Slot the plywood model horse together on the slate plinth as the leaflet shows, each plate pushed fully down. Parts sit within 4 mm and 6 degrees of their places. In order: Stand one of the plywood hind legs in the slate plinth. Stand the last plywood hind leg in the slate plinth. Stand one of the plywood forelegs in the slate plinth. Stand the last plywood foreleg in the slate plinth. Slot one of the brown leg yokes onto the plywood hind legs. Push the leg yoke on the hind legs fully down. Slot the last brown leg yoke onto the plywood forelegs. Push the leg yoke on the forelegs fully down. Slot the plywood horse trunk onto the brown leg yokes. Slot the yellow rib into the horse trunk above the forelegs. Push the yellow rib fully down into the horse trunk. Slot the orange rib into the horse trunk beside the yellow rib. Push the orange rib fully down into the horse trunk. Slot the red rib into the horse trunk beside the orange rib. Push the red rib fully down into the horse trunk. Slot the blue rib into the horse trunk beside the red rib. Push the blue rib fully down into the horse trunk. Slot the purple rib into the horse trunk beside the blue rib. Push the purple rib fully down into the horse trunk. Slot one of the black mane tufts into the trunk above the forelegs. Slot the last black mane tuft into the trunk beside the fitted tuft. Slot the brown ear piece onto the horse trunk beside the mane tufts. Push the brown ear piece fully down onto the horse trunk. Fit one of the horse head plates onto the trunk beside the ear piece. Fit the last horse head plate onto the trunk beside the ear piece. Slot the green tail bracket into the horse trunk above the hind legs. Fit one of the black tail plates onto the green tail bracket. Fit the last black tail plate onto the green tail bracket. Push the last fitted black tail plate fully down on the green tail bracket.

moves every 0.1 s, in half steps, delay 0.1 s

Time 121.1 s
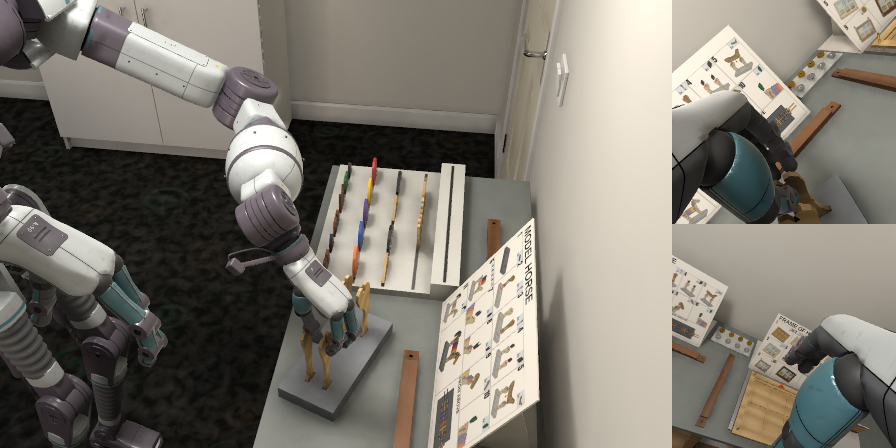C541 R432655387501600500595499469119t521486652i530630654m506630655e308654376 L494753466504600498415504553016t521460653i533425654m508425654e450708596

L500464502
L500452504
L499448516
L498448550500496500500e512476544
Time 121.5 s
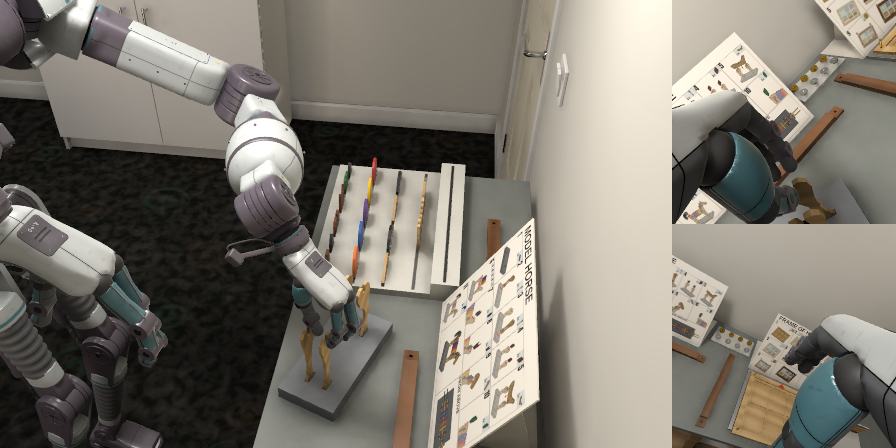C541 R432655387501600500595499469119t521486652i530630654m506630655e308654376 L494747466504600498415504553016t521460653i533424655m509424654e451706596

L499454586500490500500
L498474616502486500500
L497500628502484502500
L497516632502482502500e478504613
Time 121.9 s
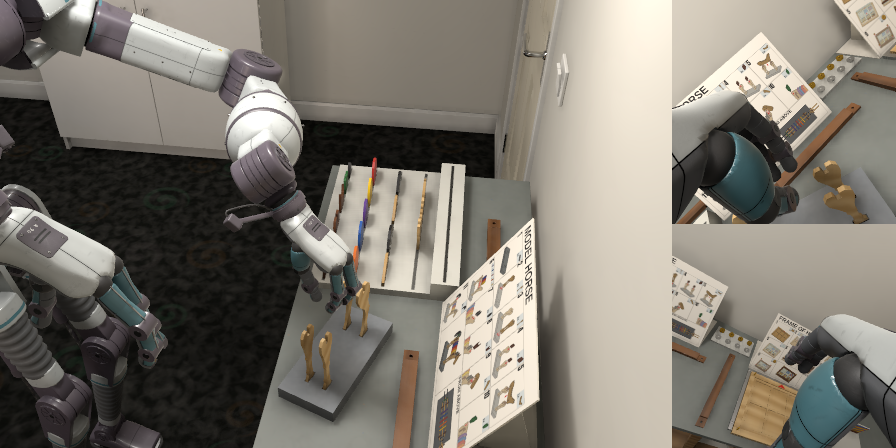C541 R432655387501600500595499469119t521486652i530630654m506630655e308654376 L494738481504600498413505548016t521460653i533424655m509424654e452703609

L497522632500480502500e472500613
L497526630500480502500e466500611
L495532630502480502500e460502608
L495536628502480502500e458498604
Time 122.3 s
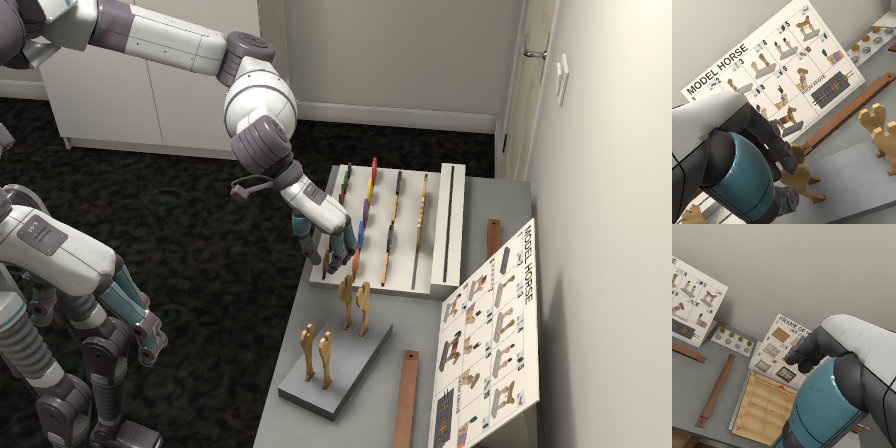C541 R432655387501600500595499469119t521486652i530630654m506630655e308654376 L493741508504600498407505536016t521460653i533424655m509424654e446703632

L497538626502480502500e454494602
L499546624502482502500e450494598
L498554618502484502500e447494590
L498568602502488502500e449498576
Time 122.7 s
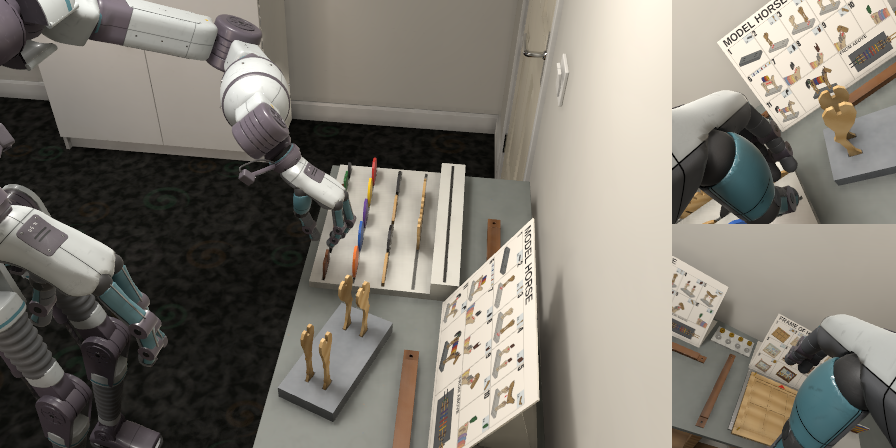C541 R432655387501600500595499469119t521486652i530630654m506630655e308654376 L492749534504600499403504524016t521460653i533424655m509424654e437703653

L497574578500490500500e456502556
L498568544
L499552518
L500528502
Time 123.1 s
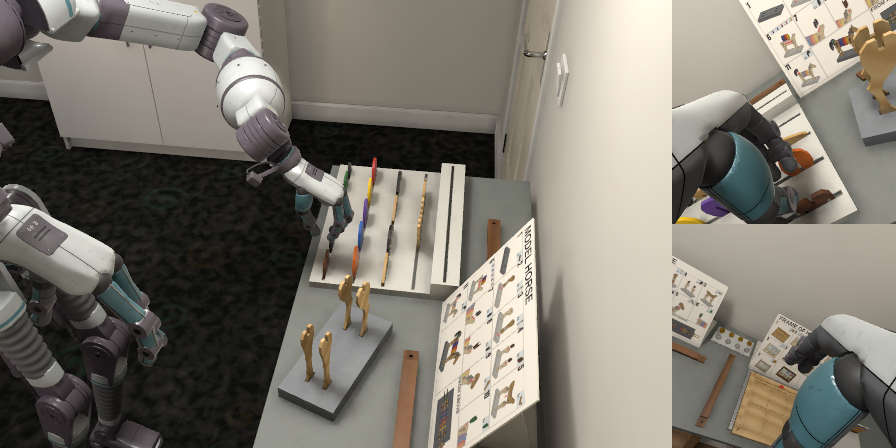C541 R432655387501600500595499469119t521486652i530630654m506630655e308654376 L492763550503600499401503517016t521460653i533424655m509424654e428703666

L502510500502500500500
hold
hold
L498500500
